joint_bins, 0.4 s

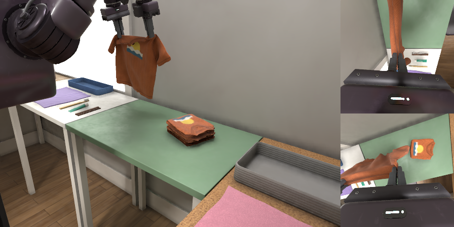R joints 140 11 -120 81 -75 37 166, 564 -65 403, 26 -2 -97, -18 -98 -3, 2. L joints 142 19 -124 87 -72 35 53, 564 118 389, 25 0 -97, -95 17 -25, 3. Torso joints 734. Base. Camera -192 -777 482, 72 58 -38, 63 -78 2

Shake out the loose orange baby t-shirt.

94 159 179 173 98 83 150 0 126 152 139 180 133 106 159 3 128 128 128 128
